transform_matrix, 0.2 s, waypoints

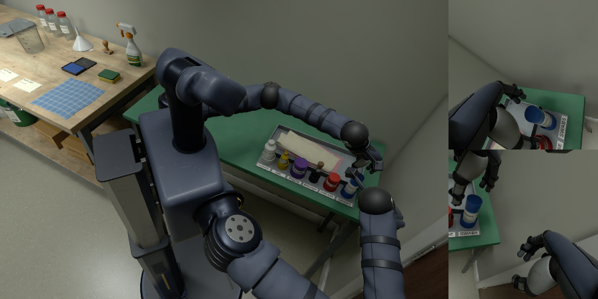R 509 -265 149, 0 0 -100, 100 -9 0, 32, tips 15 23 124, 24 70 125, 7 71 125, -10 40 66, -22 39 60. L 606 -103 150, 0 0 -100, -100 9 0, 73, tips 15 -3 125, 24 -92 126, 6 -91 126, -10 -40 66, -21 -39 60. Base. Camera -46 -420 867, 27 60 -75, 93 -37 3
right matrix: 0.093 0.996 0.000 0.509 0.996 -0.093 0.003 -0.265 0.003 0.000 -1.000 0.149; gripper: 0.032; thumb: 0.015 0.023 0.124; index: 0.024 0.070 0.125; middle: 0.007 0.071 0.125; ring: -0.010 0.040 0.066; little: -0.022 0.039 0.060
left matrix: -0.094 -0.996 0.000 0.606 -0.996 0.094 0.003 -0.103 -0.003 0.000 -1.000 0.150; gripper: 0.073; thumb: 0.015 -0.003 0.125; index: 0.024 -0.092 0.126; middle: 0.006 -0.091 0.126; ring: -0.010 -0.040 0.066; little: -0.021 -0.039 0.060
base: 0.000 0.000 0.000

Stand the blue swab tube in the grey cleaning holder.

right matrix: 0.093 0.996 0.000 0.509 0.996 -0.093 0.002 -0.264 0.002 0.000 -1.000 0.148; thumb: 0.014 0.024 0.124; middle: 0.006 0.071 0.125; ring: -0.010 0.041 0.066
left matrix: -0.094 -0.996 -0.002 0.571 -0.996 0.094 0.005 -0.099 -0.004 0.003 -1.000 0.174; gripper: 0.096; thumb: 0.015 0.012 0.123; index: 0.023 -0.104 0.125; middle: 0.006 -0.106 0.126; ring: -0.010 -0.040 0.065
